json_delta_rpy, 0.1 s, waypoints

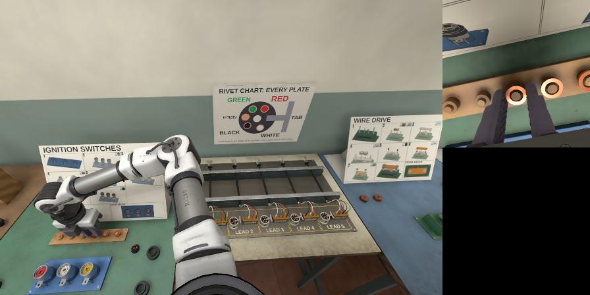R 553 435 30, 0 1 -100, 1 -100 -1, 23. Base. Camera 254 -4 677, 75 -4 -66, -5 -100 0

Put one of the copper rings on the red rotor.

{"arm": {"position": {"x": -9.8, "y": 7.7, "z": 33.7}, "rotation": {"roll": 0.0, "pitch": 0.2, "yaw": 0.2}, "grip": 0.13}, "base": {"forward": 0.0, "left": 0.2, "turn_left": 0.0}}
